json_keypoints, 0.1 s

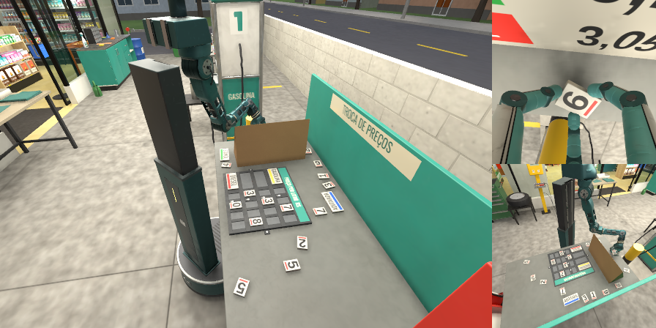R 495 7 36, 0 0 -100, -45 89 0, 42, tips 0 -28 152, 26 15 152, -26 15 152. Base. Camera -539 -822 819, 59 54 -60, 66 -75 -2
{"arm": {"points": [495.0, 6.6, 156.4, 508.8, -21.3, 36.4, 480.9, 34.4, 36.4], "thumb": [0.0, -27.5, 151.6], "index": [26.3, 15.2, 152.3], "middle": [-26.4, 15.2, 152.3]}, "base": [0.0, 0.0, 0.000]}

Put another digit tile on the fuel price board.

{"arm": {"points": [495.2, 6.7, 158.6, 505.5, -14.6, 38.6, 484.3, 27.8, 38.6], "thumb": [0.0, -23.9, 150.4], "index": [20.0, 11.6, 150.0], "middle": [-20.1, 11.6, 150.0]}, "base": [0.1, 0.0, 0.000]}
